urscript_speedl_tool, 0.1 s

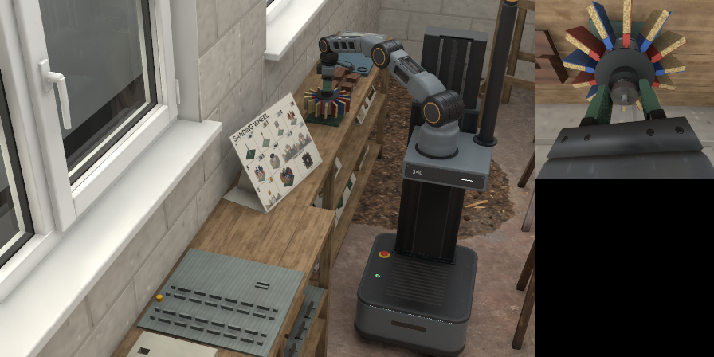R 257 1284 2815, -1 100 0, -11 0 -99, 44. Base. Camera 1437, 0 53 85, 100 0 0

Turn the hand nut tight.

speedl(in_tool([-0.010, 0.004, 0.002, -0.04, 0.00, -1.98]), a=5)
rq_move(135)
set_base([0.000, 0.000, 0.00])
